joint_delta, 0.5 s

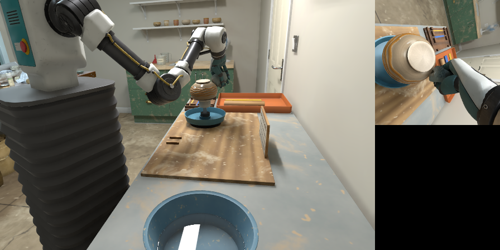R joints 29 26 100 36 -97 -52, 531 -367 190, 17 -37 -91, 61 77 -19, 0, tips 16 47 121, 22 59 125, 4 56 124, -12 52 121, -27 55 109. Torso joints 449. Base. Camera -406 -890 412, 73 58 -36, 60 -80 -5

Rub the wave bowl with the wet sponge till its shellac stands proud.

R552470422526476411500t502518491i498483493m501495497 B500500500
